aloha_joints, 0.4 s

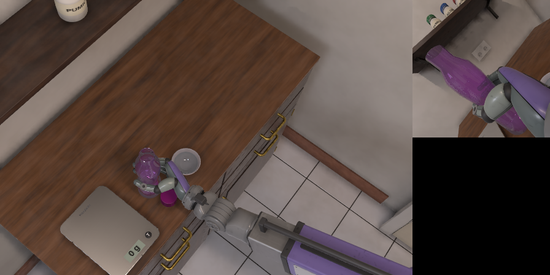R joints -7 69 73 7 21 82, 788 118 154, 74 67 -2, 67 -74 2, 24, tips 15 27 120, 21 71 123, 4 62 123, -12 70 119, -28 100 99. Torso joints 655. Camera 430 435 1335, 22 -39 -90, -79 -61 7
[-0.127, 1.213, 0.073, 0.115, 0.358, 1.438, 0.26, 0.015, 0.027, 0.120, 0.021, 0.071, 0.123, 0.004, 0.062, 0.123, -0.012, 0.070, 0.119, -0.028, 0.100, 0.099, 0.655]

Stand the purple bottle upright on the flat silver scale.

[-0.243, 1.235, 0.108, 0.078, 0.335, 1.466, 0.10, 0.018, 0.043, 0.116, 0.020, 0.063, 0.122, 0.004, 0.057, 0.121, -0.012, 0.068, 0.119, -0.028, 0.099, 0.099, 0.655]
